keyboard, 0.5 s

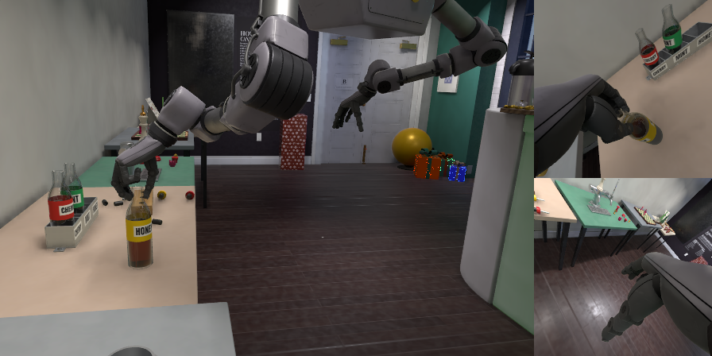R 307 148 1444, 0 100 0, -63 0 78, 96, tips 15 -12 123, 26 105 124, 5 106 125, -16 106 122, -40 102 103. L -286 253 845, 0 100 0, 98 0 18, 19, tips 15 -28 124, 22 -62 125, 5 -63 125, -11 -40 62, -27 -38 56. Base. Camera 1188, 1 24 97, 100 -3 0

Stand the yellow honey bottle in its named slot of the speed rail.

L> r29 w1 x15 thumb 2 -10 -9 index -1 6 -4 middle 0 6 -5 ring 0 -1 -3 little 0 -1 -3
